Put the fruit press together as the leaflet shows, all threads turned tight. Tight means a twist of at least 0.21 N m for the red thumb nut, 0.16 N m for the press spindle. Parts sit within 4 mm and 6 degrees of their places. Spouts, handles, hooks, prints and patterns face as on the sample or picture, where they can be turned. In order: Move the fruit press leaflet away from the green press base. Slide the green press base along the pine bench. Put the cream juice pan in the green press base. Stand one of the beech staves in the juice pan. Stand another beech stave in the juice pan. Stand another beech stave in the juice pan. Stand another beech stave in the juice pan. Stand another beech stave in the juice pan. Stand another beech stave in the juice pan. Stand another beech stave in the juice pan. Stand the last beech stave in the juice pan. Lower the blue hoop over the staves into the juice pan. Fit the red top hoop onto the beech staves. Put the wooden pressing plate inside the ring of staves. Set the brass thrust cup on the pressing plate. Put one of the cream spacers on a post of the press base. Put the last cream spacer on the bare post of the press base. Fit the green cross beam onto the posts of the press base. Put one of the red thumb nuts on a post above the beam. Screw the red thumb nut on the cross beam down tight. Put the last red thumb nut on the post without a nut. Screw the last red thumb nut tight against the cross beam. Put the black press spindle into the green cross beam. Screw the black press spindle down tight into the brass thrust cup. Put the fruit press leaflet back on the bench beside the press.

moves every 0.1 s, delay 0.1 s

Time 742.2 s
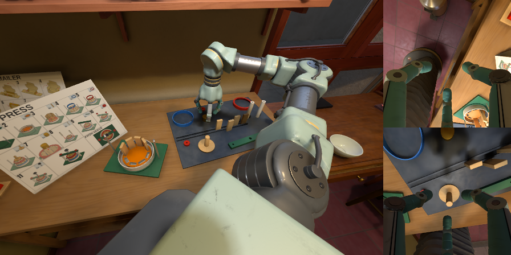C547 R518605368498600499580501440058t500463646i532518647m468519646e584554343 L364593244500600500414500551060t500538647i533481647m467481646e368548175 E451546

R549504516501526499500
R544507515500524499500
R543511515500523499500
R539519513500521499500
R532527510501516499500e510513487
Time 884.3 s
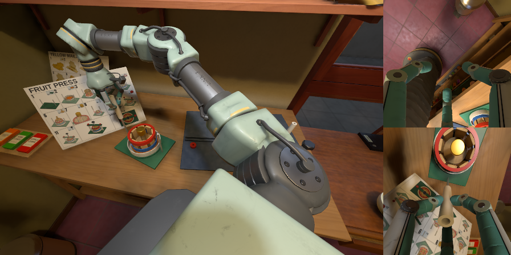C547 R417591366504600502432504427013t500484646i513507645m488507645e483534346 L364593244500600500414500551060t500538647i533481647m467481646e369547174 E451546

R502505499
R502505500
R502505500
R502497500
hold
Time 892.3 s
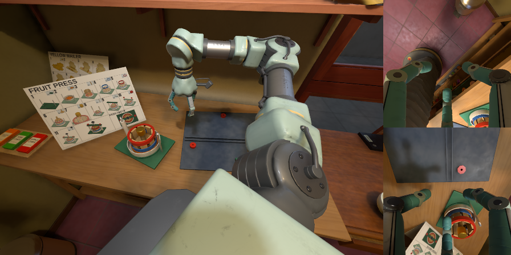C547 R494596365502600501444502417064t500460647i535520647m465520647e563542354 L364593244500600500414500551060t500538647i533481647m467481646e368547175 E451546

R581499499500495499500
R581500498500495500500
R581500498500495500500
R581501498499496500500
R581501499500496499500e545512451
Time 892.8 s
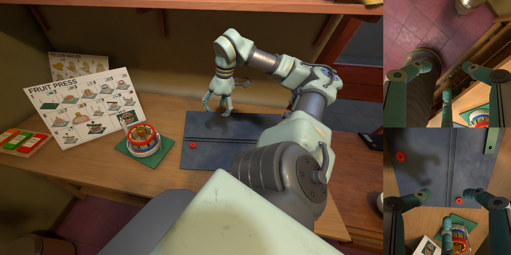C547 R528596365500600501451501413064t500460647i535520647m465520647e590558338 L364593244500600500414500551060t500538647i533481647m467481646e368547175 E451546

R582502500500496499500e543495448
R582502500500495499500e542482444
R582502500500495499500
R581502499501495499500
R581503499501495500500
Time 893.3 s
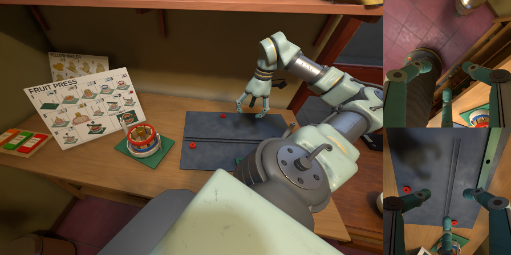C547 R562598365500600500457500410064t500460647i535520647m465520647e608558315 L364593244500600500414500551060t500538647i533481647m467481646e368547175 E451546

R581503499500495500500
R580503499500496500500e513492469
R578504499500496500500e508494476
R574506498501496500500e506495482
R564512498500496499500e504499488
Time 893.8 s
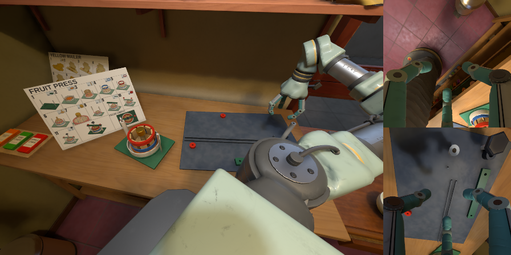C547 R596600366499600500463499407064t500460647i535520647m465520647e616554299 L363593244500600500414500551060t500538647i533481647m467481646e367547175 E451546

R551518498500497499500
R532522499500498499500
R516522499
R505514499
hold
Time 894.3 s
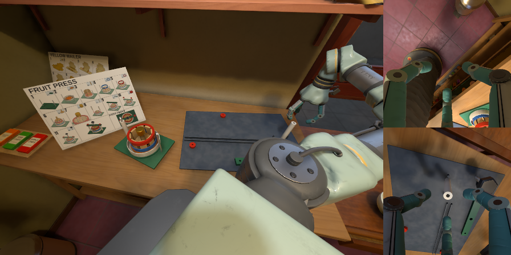C547 R616607366499600499467499406064t500460647i535520647m465520647e616555296 L363592244500600500414500551060t500538647i533481647m467481646e367547175 E451546

R500500498
hold
hold
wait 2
R499498499
R498498499
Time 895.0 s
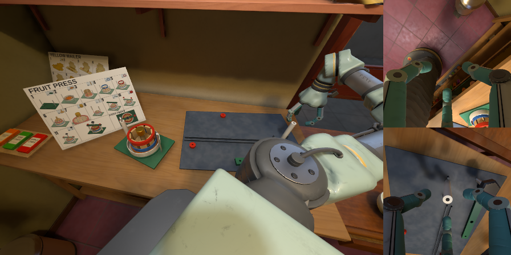C547 R616609365500600499467499406064t500460647i535520647m465520647e617556295 L363592244500600500414500551060t500538647i533481647m467481646e367547175 E451546

hold
hold
hold
R499504497501500500500t500504500i496498500m504498500
R498510497t500512500i489494500m511494500
R498519496t500512500
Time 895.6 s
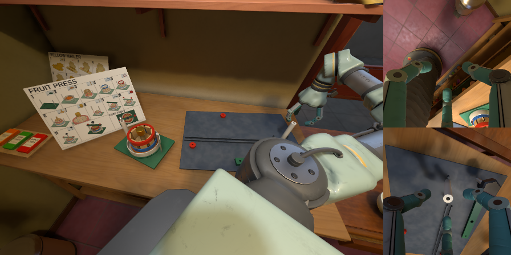C547 R616609366500600500467499406063t500461647i534520647m466519647e617557295 L363592244500600500414500551060t500538647i533481647m467481646e367547175 E451546

R498525497t500512500i489494500m511494500
R499529498t500512500i489494500m511494500e499520497
R499529498t500512500i489494500m511494500e498521499
R500525499t500503499i496498498m504498498
R500519498t500509496i488493494m512493494
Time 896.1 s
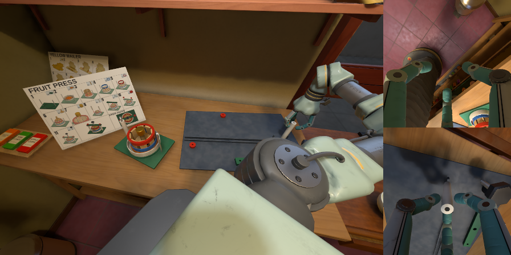C547 R615620365500600500467500406025t500480647i518511647m482511647e616563294 L363592244500600500414500551060t500538647i533481647m467481646e367546175 E451546

R501512499t500502499i498498499m502499499
Rt500509497i489494496m511494496
Rt500516493i482489490m518489490
Rt500520490i476486484m524486484
hold
